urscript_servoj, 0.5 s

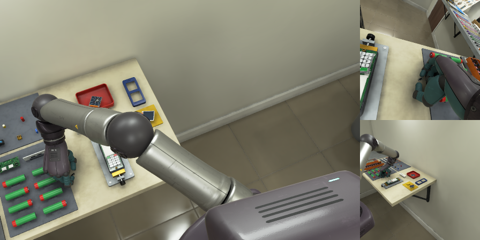R joints -29 63 -9 57 -145 -89 52, 503 288 -4, -9 -12 -99, -81 59 0, 7, tips 18 31 106, 18 63 108, 6 43 74, -10 40 66, -21 39 60. Torso joints 647. Base. Camera -17 304 1089, 39 -31 -87, -58 -81 3
servoj([-0.5009, 1.0989, -0.1504, 0.9932, -2.5356, -1.5580, 0.9099])
rq_move(237)
set_thumb([0.018, 0.031, 0.106])
set_index([0.018, 0.063, 0.108])
set_middle([0.006, 0.043, 0.074])
set_ring([-0.010, 0.040, 0.066])
set_little([-0.021, 0.039, 0.060])
set_torso([0.647])
set_base([0.000, 0.000, 0.0000])

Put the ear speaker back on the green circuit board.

servoj([-0.4722, 1.1287, -0.1611, 0.9321, -2.5414, -1.5955, 0.9018])
set_thumb([0.018, 0.031, 0.107])
set_index([0.018, 0.062, 0.108])
set_base([0.000, 0.000, -0.0001])
